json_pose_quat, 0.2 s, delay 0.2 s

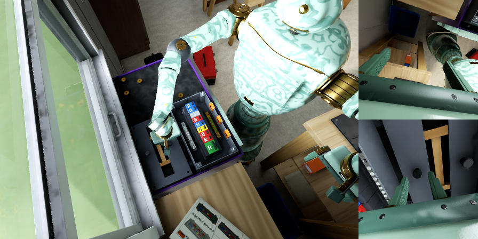R 596 -81 69, 0 0 -100, 96 -29 0, 40. L 347 368 303, -2 0 -100, -23 -97 0, 110. Base. Camera 676 194 907, -20 -35 -91, -77 63 -8
{"right": {"position": [0.596, -0.081, 0.069], "rotation": [0.000, -0.802, -0.597, -0.003], "gripper": 0.040}, "left": {"position": [0.347, 0.368, 0.303], "rotation": [0.000, 0.993, -0.118, -0.009], "gripper": 0.110}, "base": [0.000, 0.000, 0.000]}

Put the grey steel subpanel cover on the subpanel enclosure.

{"right": {"position": [0.594, -0.080, 0.046]}}
